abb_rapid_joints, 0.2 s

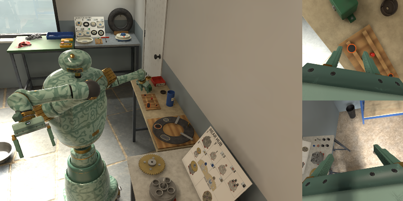R joints 127 -23 66 136 47 118 -125, 307 -458 444, 63 -26 -73, -48 -87 -11, 110. L joints -39 29 72 103 75 -108 -104, 61 712 71, 1 35 -94, 100 -2 0, 56. Torso joints 370. Base. Camera 1014 -801 1131, -42 72 -54, 85 53 5
T_ROB_R: MoveAbsJ [127.4,-22.9,66.1,135.6,46.9,118.4,-125.3], vmax, fine, tool0;
T_ROB_R: g_MoveTo 110.0;
T_ROB_L: MoveAbsJ [-39.4,29.4,72.1,103.0,74.6,-108.1,-104.3], vmax, fine, tool0;
T_ROB_L: g_MoveTo 55.6;
Set_torso [370.5];
Set_base [0.0,0.0,0.0];

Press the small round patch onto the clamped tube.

T_ROB_R: MoveAbsJ [127.4,-23.0,66.1,135.6,46.9,118.4,-125.3], vmax, fine, tool0;
T_ROB_L: MoveAbsJ [-38.0,29.5,70.5,99.6,71.7,-104.5,-107.4], vmax, fine, tool0;
T_ROB_L: g_MoveTo 47.6;
Set_base [0.0,-0.1,0.0];
